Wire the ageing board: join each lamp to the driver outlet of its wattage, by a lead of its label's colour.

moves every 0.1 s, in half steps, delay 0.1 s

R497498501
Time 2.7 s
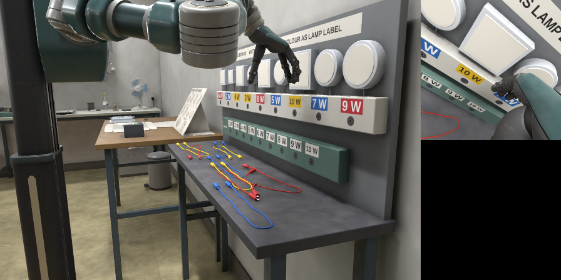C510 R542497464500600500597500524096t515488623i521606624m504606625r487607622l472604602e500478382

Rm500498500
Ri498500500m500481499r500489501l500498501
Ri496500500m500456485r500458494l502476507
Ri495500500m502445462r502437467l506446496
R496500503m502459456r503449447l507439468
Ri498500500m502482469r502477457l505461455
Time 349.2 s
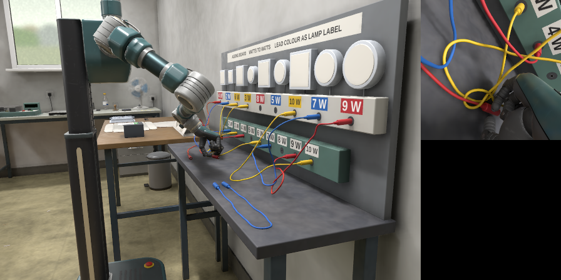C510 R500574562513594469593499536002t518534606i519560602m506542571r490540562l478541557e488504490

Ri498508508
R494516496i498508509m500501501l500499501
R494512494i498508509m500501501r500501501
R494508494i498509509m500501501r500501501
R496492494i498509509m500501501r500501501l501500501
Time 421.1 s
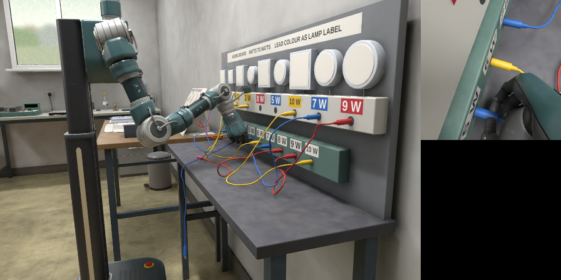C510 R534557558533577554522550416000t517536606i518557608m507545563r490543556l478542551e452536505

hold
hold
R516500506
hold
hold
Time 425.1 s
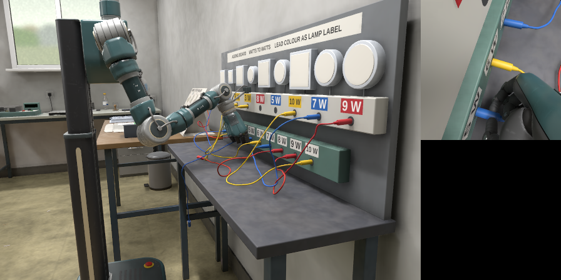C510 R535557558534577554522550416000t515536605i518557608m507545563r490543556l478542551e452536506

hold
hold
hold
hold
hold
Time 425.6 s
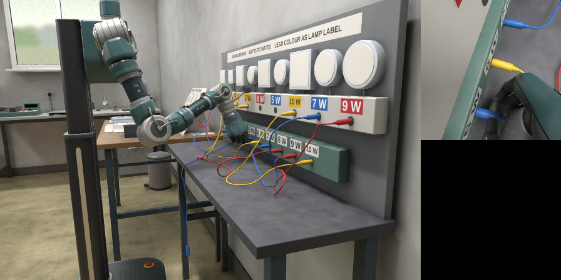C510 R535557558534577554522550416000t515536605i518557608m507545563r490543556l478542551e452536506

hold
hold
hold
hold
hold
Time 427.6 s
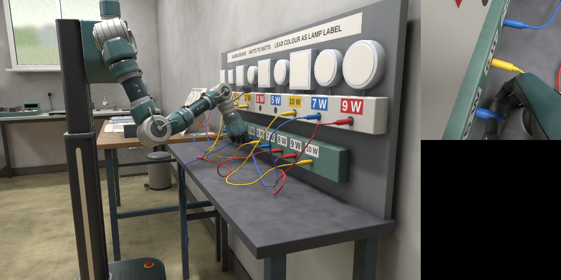C510 R535557558534577554522550416000t515536605i518557608m507545563r490543556l478542551e453536506

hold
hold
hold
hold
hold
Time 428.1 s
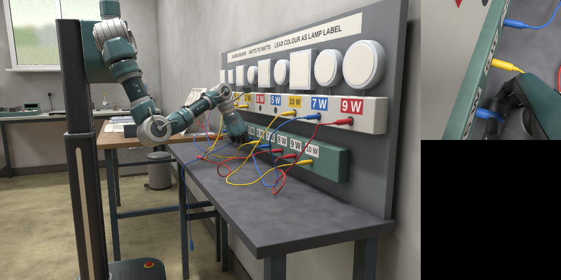C510 R535557558534577554522550416000t515536605i518557608m507545563r490543556l478542551e453536506

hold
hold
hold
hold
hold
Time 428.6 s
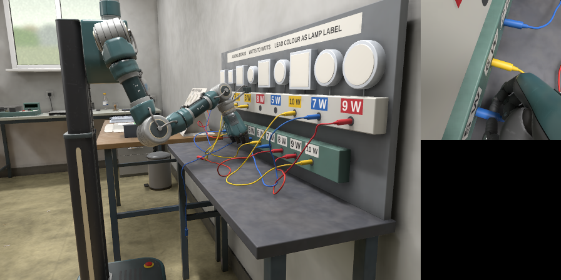C510 R535557558534577554522550416000t515536605i518557608m507545563r490543556l478542551e453536506

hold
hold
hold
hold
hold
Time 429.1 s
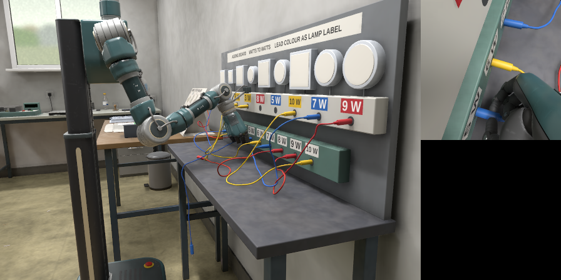C510 R535557558534577554522550416000t515536605i518557608m507545563r490543556l478542551e453536506

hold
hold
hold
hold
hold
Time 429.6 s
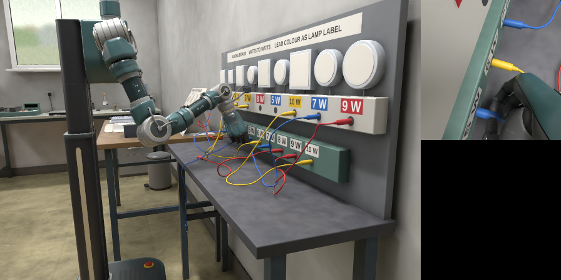C510 R535557558534577554522550416000t515536605i518557608m507545563r490543556l478542551e453536506

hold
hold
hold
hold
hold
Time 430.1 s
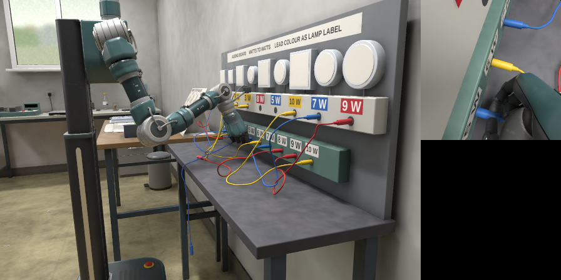C510 R535557558534577554522550416000t515536605i518557608m507545563r490543556l478542551e453536506

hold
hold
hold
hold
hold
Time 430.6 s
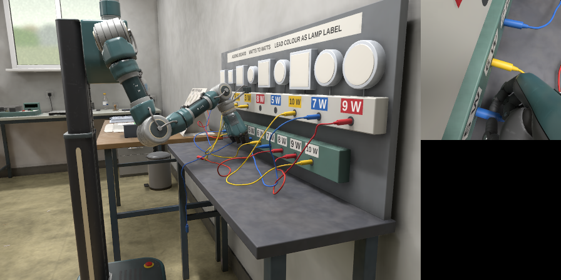C510 R535557558534577554522550416000t515536605i518557608m507545563r490543556l478542551e453536506

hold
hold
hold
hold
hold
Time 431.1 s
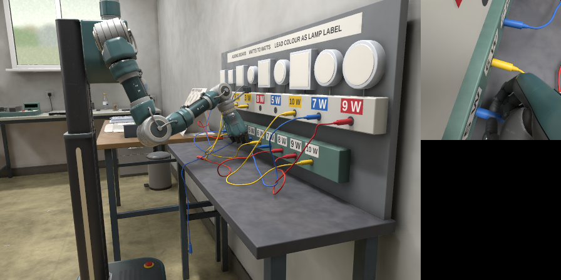C510 R535557558534577554522550416000t515536605i518557608m507545563r490543556l478542551e453536506

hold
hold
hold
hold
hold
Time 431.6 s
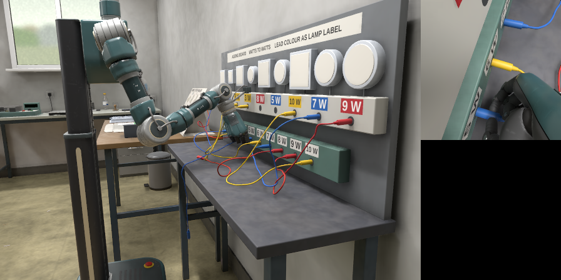C510 R535557558534577554522550416000t515536605i518557608m507545563r490543556l478542551e453536506

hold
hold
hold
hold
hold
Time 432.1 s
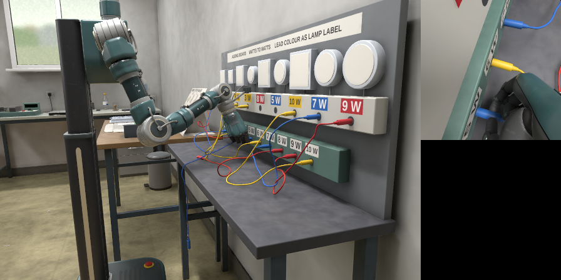C510 R535557558534577554522550416000t515536605i518557608m507545563r490543556l478542551e453536506

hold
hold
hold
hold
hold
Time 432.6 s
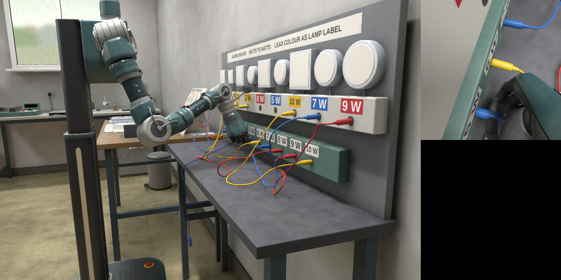C510 R535557558534577554522550416000t515536605i518557608m507545563r490543556l478542551e453536506

R504500504
R496500500t504518490i504482488
R496500500t501506497i501493497
Rt499500500i500501500
R498500502t499499499
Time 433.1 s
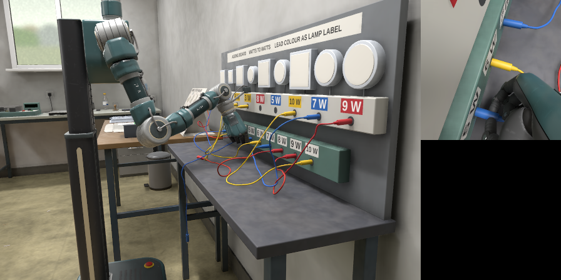C510 R535557558534577554522550416000t516536606i518557608m507545563r490543556l478542551e452537505

Rt500498500i500502500
Rt500497500i500502500
Rt500494501i499506500m500500502r500499501l500499501
Rt501493501i499506499m500499506r500499502l501497503
Rt501497500r500498506l500499504
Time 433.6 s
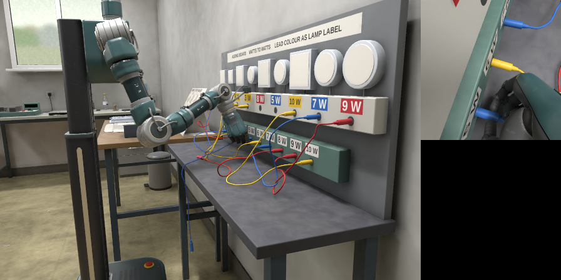C510 R535557558534577554522550416007t515531606i518561608m507545563r490543556l478541551e452537505

Rt502500500i500501500m500500506r500499504l501499503
Rm500500506r500499506l501500505
Rr500499505
R496496500l500500504
R488482490500498500500
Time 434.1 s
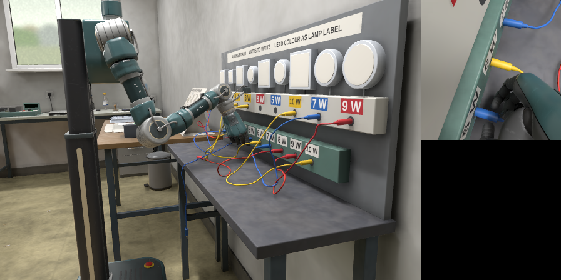C510 R534557558534577554522550416011t517529606i518565608m507544573r490541564l479539557e451537505

R476464478498494498500r500500501
R466452477496480492500e491494452
R456448481494468488500e489492436
R452448485492458486500
R450452491492452484500
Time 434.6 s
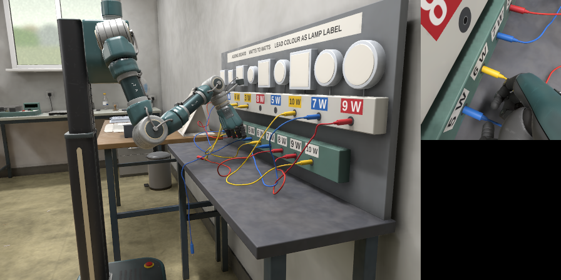C510 R528548553530577557535546419011t518529606i518565608m507544574r490540566l478539559e449536496

R450460495492450484500
R448470497492450484500
R450484499490450482500e475472422
R450498501490450482500e471466420
R450514505492450484500
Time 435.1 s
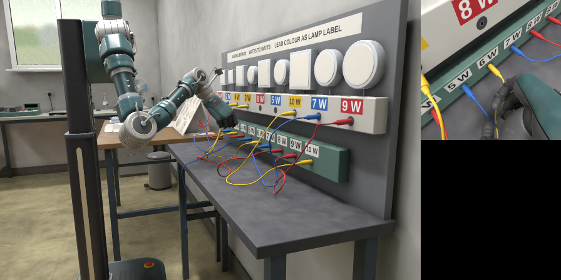C510 R514539551515578560574532441011t518529606i518565608m507544574r490540566l478539559e444531477

R450526509492450484500
R452536511492450484500
R452544511492450484500
R450550511492450482500
R452550513492452482500e487460452
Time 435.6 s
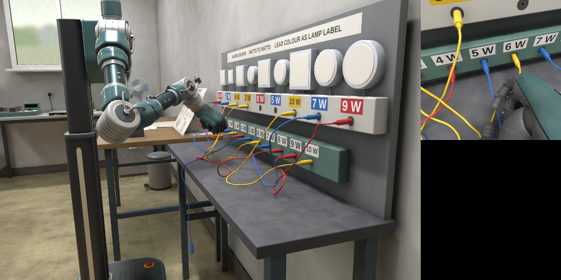C510 R501546553499582557597516479011t518529606i518565608m507544574r490540566l478539559e435522460

R454556515492452484500
R462562515492454484500
R474560512494466488500
R486552512496478492500
R494530508498488496500
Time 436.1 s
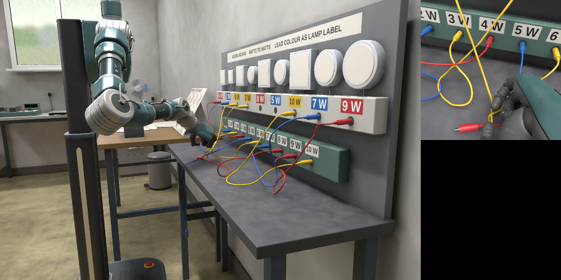C510 R490562555489587548598502520011t518529606i518565608m507544574r490540566l478539559e434515453

hold
hold
hold
hold
hold
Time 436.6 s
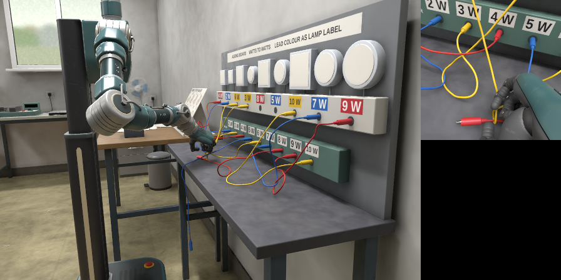C510 R489566556488588547597500525011t518529606i518565608m507544574r490540566l478539559e434515453

hold
R498500502
hold
hold
hold
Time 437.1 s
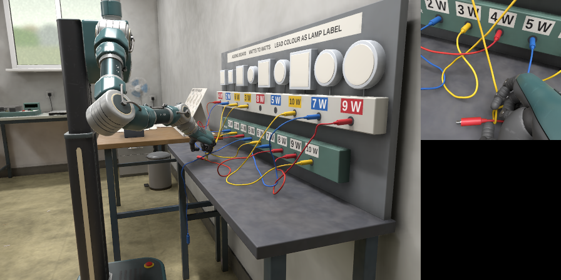C510 R489566556488588547597500525011t518529606i518565608m507544574r490540566l478539559e434515453

hold
hold
hold
hold
hold
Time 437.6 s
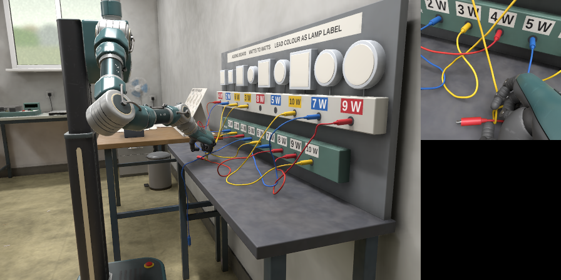C510 R489566556488588547597500525011t518529606i518565608m507544574r490540566l478539559e434515453

hold
hold
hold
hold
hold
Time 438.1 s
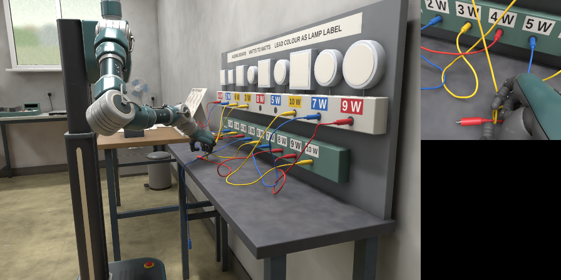C510 R489566556488588547597500525011t518529606i518565608m507544574r490540566l478539559e434515453

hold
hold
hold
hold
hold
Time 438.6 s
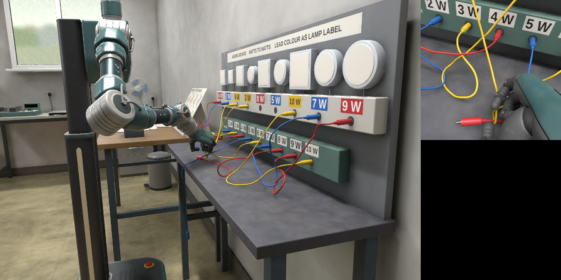C510 R489566556488588547597500525011t518529606i518565608m507544574r490540566l478539559e434515453

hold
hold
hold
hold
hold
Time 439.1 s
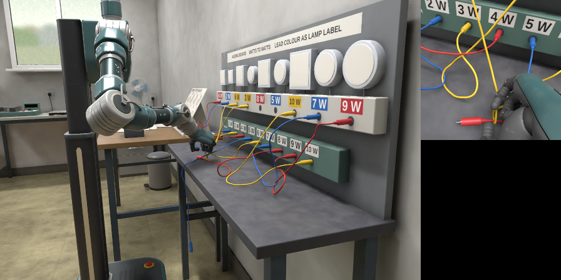C510 R489566556488588547597500525011t518529606i518565608m507544574r490540566l478539559e434515453

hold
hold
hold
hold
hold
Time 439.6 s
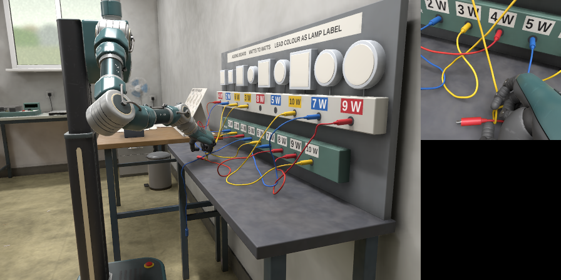C510 R489566556488588547597500525011t518529606i518565608m507544574r490540566l478539559e434515453

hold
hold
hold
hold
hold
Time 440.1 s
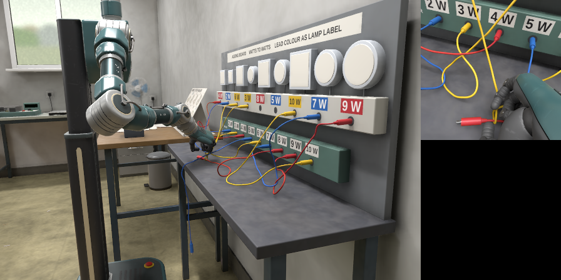C510 R489566556488588547597500525011t518529606i518565608m507544574r490540566l478539559e434515453

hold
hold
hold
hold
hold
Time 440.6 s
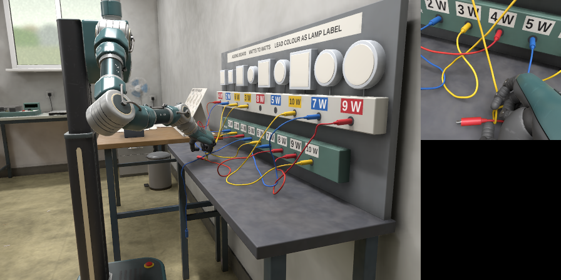C510 R489566556488588547597500525011t518529606i518565608m507544574r490540566l478539559e434515453

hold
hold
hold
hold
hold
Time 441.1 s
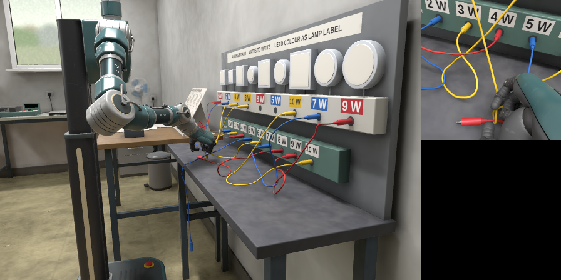C510 R489566556488588547597500525011t518529606i518565608m507544574r490540566l478539559e434515453

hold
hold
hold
R498504506496494498500
R498510510490488496500
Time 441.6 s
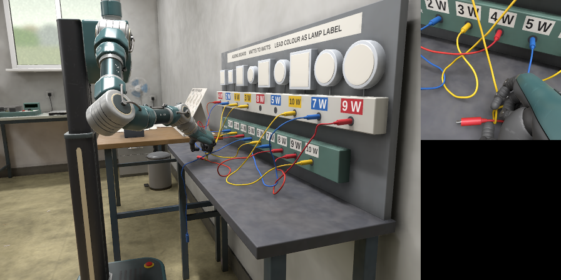C510 R489566556488588547597500525011t518529606i518565608m507544574r490540566l478539559e434515453

R498518516484482494500
R498522518482478492500
R498522520482476492500
R496522518482476492500
R496520514486482494500
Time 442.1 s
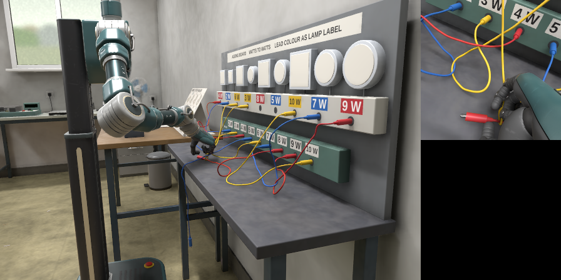C510 R489570559486593534592499539011t518529606i518565608m507544574r490540566l478539559e441517457

R496520510490490496500
R494522508494494498500
R494520506m499500501
R496514502
hold
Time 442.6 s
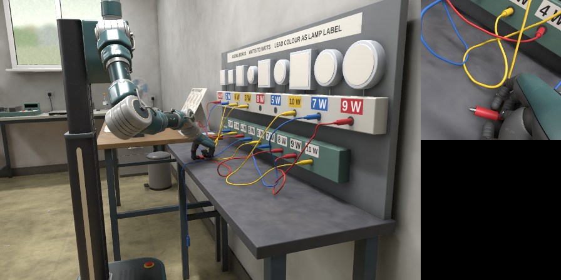C510 R488576561486596523587500550011t518529606i518565608m507544574r490540566l478539559e444520461

hold
Rt500502501i500497500
Rt500505501i500495500
hold
Rt500504500i501495500
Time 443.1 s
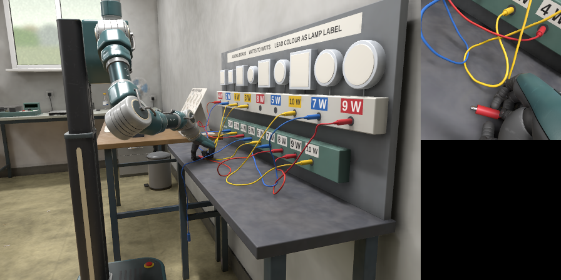C510 R488577561487596523587500550009t518530606i518563608m506544575r490540566l478539559e444520461

R498504502i501495500
Ri501494500
Rt500499500i500498499m500500499
Rt500503498i501495497m501500498r500500498l501500499
Rt500507497i501492496m501500497r500500497l501500497
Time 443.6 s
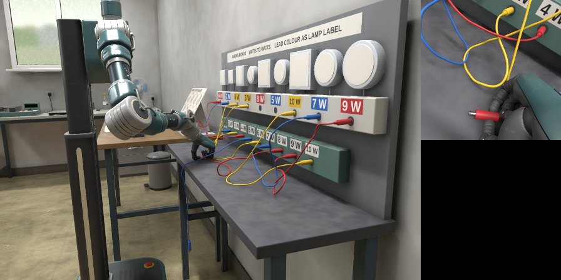C510 R488577561487596523587500550004t518533607i519558609m506544575r490540566l478539559e444520461

Rt500508497i501492496m500500497
Rm500500497r500500497l501500497
Rt500508497m500500497r500500497
Ri501492497m500500497l500500498
Rm500500497r500500497l500500498
